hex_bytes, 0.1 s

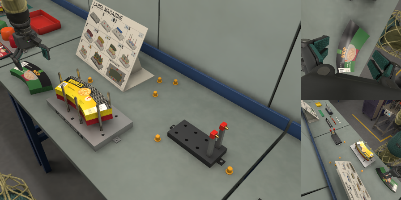R -510 667 1016, 0 100 -1, -74 -1 -68, 112. Base. Camera 784, 0 65 76, 100 -1 0

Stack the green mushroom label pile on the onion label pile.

7A480A81C800800800000800800800
